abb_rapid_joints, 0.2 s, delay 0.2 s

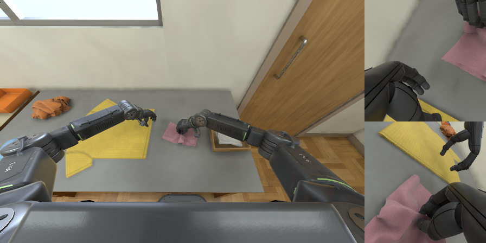R joints 50 26 -78 82 72 -41 -26, 493 3 815, 1 4 -100, 30 95 4, 0, tips 13 38 102, 18 49 105, 3 46 104, -10 44 102, -23 45 92. L joints 52 48 -74 92 58 -46 11, 540 189 852, -7 5 -100, -82 57 8, 40, tips 12 -13 104, 18 -66 105, 3 -66 105, -11 -65 102, -23 -67 92. Torso joints 786. Base. Head 0 54. Camera 127 1 1446, 58 0 -82, 0 -100 0
T_ROB_R: MoveAbsJ [49.7,26.3,-78.4,82.1,71.7,-41.1,-25.6], vmax, fine, tool0;
T_ROB_R: g_MoveTo 0.0;
T_ROB_R: Set_thumb [13.5,38.0,102.1];
T_ROB_R: Set_index [18.0,48.8,105.2];
T_ROB_R: Set_middle [3.4,46.2,103.7];
T_ROB_R: Set_ring [-10.3,43.6,102.5];
T_ROB_R: Set_little [-23.3,44.9,91.8];
T_ROB_L: MoveAbsJ [51.8,47.7,-74.1,91.7,57.9,-46.0,11.1], vmax, fine, tool0;
T_ROB_L: g_MoveTo 40.0;
T_ROB_L: Set_thumb [12.5,-13.3,104.3];
T_ROB_L: Set_index [17.7,-66.2,105.1];
T_ROB_L: Set_middle [3.3,-65.7,105.3];
T_ROB_L: Set_ring [-11.0,-65.5,102.4];
T_ROB_L: Set_little [-23.3,-67.2,92.1];
Set_torso [786.1];
Set_base [0.0,0.0,0.0];
Set_head [0.0,54.5];

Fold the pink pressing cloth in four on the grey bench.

T_ROB_R: MoveAbsJ [49.0,25.7,-78.7,80.7,71.4,-40.5,-26.2], vmax, fine, tool0;
T_ROB_R: g_MoveTo 0.5;
T_ROB_R: Set_thumb [13.4,41.4,101.1];
T_ROB_R: Set_index [17.0,42.3,103.3];
T_ROB_R: Set_middle [3.4,45.7,104.2];
T_ROB_R: Set_ring [-10.3,43.9,102.5];
T_ROB_R: Set_little [-23.2,44.8,91.8];
T_ROB_L: g_MoveTo 40.2;
T_ROB_L: Set_thumb [12.2,-13.5,104.3];
T_ROB_L: Set_index [17.7,-66.6,105.0];
T_ROB_L: Set_middle [3.4,-65.6,105.4];
T_ROB_L: Set_ring [-10.9,-65.2,102.4];
T_ROB_L: Set_little [-23.2,-67.0,92.0];
Set_base [0.1,0.0,0.0];
